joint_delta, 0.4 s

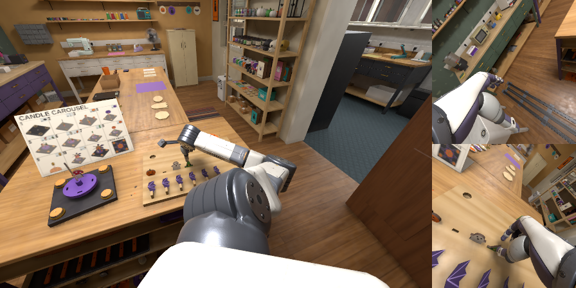R joints -41 47 49 110 30 -75 54, 304 -668 85, 3 -3 -100, 42 -91 4, 7, tips 15 31 125, 16 63 126, 6 43 74, -10 41 66, -21 39 59. L joints 58 55 -31 112 58 -96 35, 554 313 302, 0 0 -100, -100 0 0, 96, tips 15 12 123, 21 -106 124, 4 -106 125, -13 -107 122, -28 -104 102. Torso joints 766. Base. Head -81 37. Camera 63 -86 631, 13 -78 -61, -99 -16 0

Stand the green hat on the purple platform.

R508478462475465542507499t500500500i500500500m500500500r500500500l500500500 L498501500501500501500500 T501 B500500500 E501500
